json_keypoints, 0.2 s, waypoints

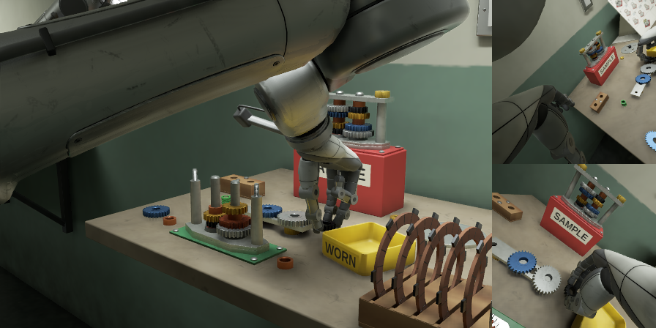R 651 116 33, -1 0 -100, 92 38 -1, 21, tips 16 33 134, 25 70 135, 7 70 135, -11 46 60. L 501 480 189, 0 0 -100, -100 0 0, 104, tips 9 10 133, 25 -112 135, 6 -113 135, -11 -113 131. Camera 236 -559 303, 38 90 -23, 92 -39 -1
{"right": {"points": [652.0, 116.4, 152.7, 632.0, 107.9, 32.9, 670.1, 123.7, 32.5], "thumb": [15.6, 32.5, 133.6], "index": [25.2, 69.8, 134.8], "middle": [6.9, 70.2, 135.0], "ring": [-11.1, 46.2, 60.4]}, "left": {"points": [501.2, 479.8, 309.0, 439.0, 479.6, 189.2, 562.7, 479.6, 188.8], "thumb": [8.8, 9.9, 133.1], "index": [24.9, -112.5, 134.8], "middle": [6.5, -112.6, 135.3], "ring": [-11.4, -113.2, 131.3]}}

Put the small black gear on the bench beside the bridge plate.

{"right": {"points": [651.2, 116.6, 137.7, 638.6, 111.1, 17.8, 663.1, 121.3, 17.7], "thumb": [15.6, 39.5, 131.6], "index": [24.6, 66.1, 133.8], "middle": [6.8, 65.6, 133.4], "ring": [-11.1, 45.8, 60.4]}, "left": {"points": [500.9, 479.7, 309.1, 438.9, 479.6, 189.2, 562.6, 479.6, 189.0]}}
